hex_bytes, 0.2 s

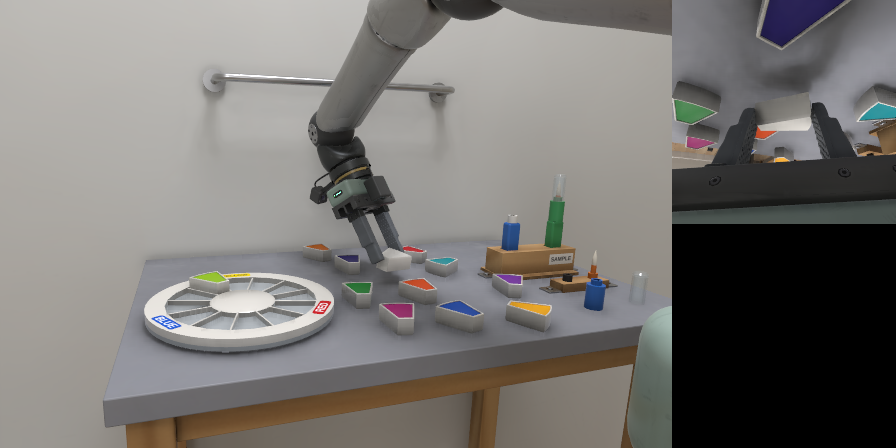R 83 180 711, 41 85 -35, 62 2 78, 50. Camera 1009, 0 19 98, 100 -2 0

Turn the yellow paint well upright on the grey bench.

7EC82E7DE78AAB46CCA31
